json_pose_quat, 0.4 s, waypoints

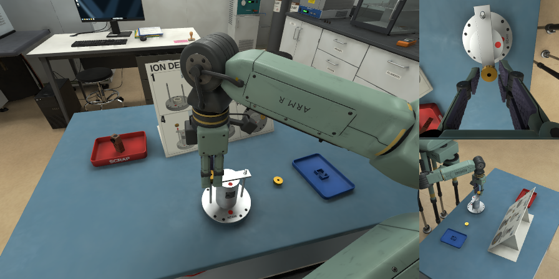R 539 -60 138, 0 0 -100, -100 3 0, 32. Base. Head -9 40. Camera 240 -13 489, 76 -11 -64, -15 -99 0
{"arm": {"position": [0.539, -0.060, 0.138], "rotation": [0.001, 0.696, -0.718, -0.001], "gripper": 0.032}, "base": [0.000, 0.000, 0.000], "head": [-0.151, 0.699]}

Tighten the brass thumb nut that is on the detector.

{"arm": {"rotation": [0.000, 0.930, -0.368, 0.000]}, "head": [-0.149, 0.699]}
